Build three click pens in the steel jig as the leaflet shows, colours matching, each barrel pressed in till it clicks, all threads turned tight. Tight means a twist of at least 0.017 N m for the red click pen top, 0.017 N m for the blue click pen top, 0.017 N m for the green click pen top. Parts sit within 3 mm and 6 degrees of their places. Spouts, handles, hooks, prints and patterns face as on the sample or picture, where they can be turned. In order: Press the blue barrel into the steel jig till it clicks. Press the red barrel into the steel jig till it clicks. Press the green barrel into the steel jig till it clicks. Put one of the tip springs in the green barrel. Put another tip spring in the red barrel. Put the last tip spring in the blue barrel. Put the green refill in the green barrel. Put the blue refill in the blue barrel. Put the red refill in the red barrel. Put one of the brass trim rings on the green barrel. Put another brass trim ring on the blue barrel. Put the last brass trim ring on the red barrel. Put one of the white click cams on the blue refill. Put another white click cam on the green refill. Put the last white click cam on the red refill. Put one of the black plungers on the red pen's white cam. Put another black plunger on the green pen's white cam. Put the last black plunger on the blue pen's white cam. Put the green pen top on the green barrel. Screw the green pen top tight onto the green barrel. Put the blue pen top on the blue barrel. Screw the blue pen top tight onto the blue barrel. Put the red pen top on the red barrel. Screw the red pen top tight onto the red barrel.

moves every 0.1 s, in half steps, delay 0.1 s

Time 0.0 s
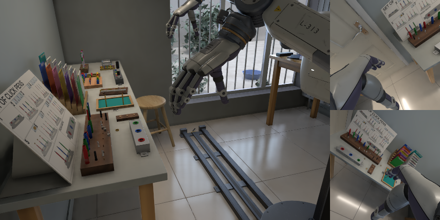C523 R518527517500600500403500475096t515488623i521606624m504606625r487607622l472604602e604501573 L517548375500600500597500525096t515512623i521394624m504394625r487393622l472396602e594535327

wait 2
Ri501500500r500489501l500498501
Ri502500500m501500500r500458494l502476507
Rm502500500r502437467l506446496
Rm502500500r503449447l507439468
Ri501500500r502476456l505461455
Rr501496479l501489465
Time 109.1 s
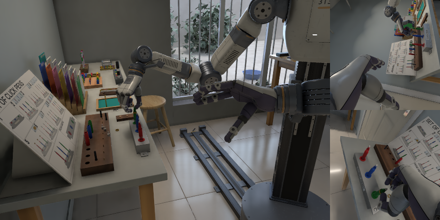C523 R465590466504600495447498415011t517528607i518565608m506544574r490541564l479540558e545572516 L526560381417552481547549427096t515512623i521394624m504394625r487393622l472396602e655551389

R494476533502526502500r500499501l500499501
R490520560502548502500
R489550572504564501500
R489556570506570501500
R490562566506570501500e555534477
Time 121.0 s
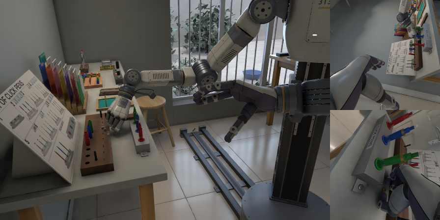C523 R446613468459591500499500400010t517529606i517565607m506544574r490540566l478539559e540569515 L526560381417552481547549427096t515512623i521394624m504394625r487393622l472396602e655551389

Ri500496500
Ri500496500
Rt500501500i500496501
Rt500501500i500496501
Rt500502500i500496500
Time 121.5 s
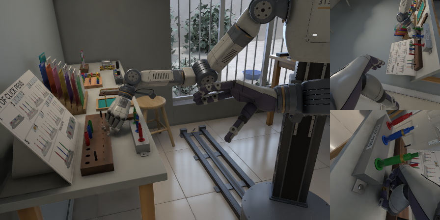C523 R446612468459591500499500400003t517534606i518560608m507544574r490540566l478539559e540569515 L526560381417552481547549427096t515512623i521394624m504394625r487393622l472396602e655551389

Rt500503500i501495500
Rt500499500i500499500
Rt500500499i500498499m500500499r500500499l501500499
R498502502m500500497r500500497l501500498
R498494502t501502499
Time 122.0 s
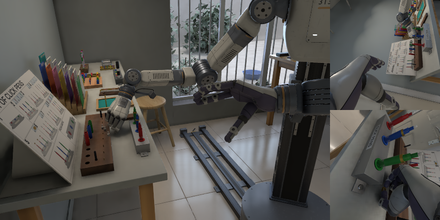C523 R446612468459591500499500400002t517534606i518557608m507544573r490540565l479539558e540569515 L526560381417552481547549427096t515512623i521394624m504394625r487393622l472396602e655551389

R500484500m500500497r500500497l500501498
R500466498500502500500i500498499r500501498
R500450500500504500500t500502499
R500422500500508500500
R501404496500512500500
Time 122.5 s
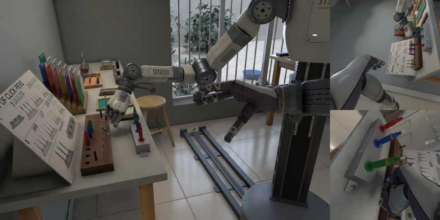C523 R446602468459591501497500400001t518534606i518557608m507544570r490541562l479540556e539567517 L526560381417552481547549427096t515512623i521394624m504394625r487393622l472396602e655551389

R510396485500518500500
R524404467500520500500
R545436442500522500500e510514485
R560470422500522500500
R569494408500520498500
